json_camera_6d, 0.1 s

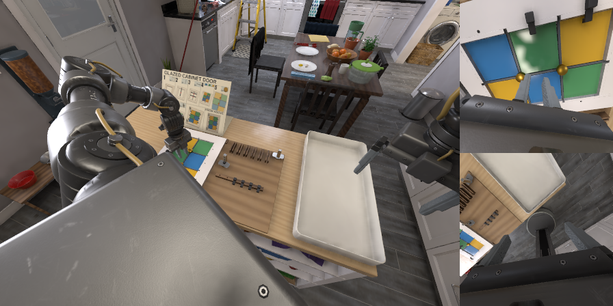R 319 66 352, 0 64 77, 67 57 -48, 110. L -229 3 865, 0 64 77, 70 -55 46, 24. Base. Head 48 50. Camera 1616, 0 -64 -77
{"right": {"position": [0.319, 0.066, 0.352], "rotation": [0.744, -0.511, 0.430, 0.668, 0.569, -0.479], "gripper": 0.110}, "left": {"position": [-0.229, 0.003, 0.865], "rotation": [-0.712, -0.539, 0.450, 0.703, -0.545, 0.457], "gripper": 0.024}, "base": [0.000, 0.000, 0.000], "head": [0.839, 0.872]}

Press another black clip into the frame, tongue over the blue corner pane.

{"right": {"position": [0.319, 0.066, 0.352], "rotation": [0.744, -0.511, 0.430, 0.668, 0.570, -0.479], "gripper": 0.110}, "left": {"position": [-0.191, 0.016, 0.854], "rotation": [-0.579, -0.625, 0.523, 0.815, -0.444, 0.372], "gripper": 0.024}, "base": [0.000, 0.000, 0.000], "head": [0.837, 0.872]}
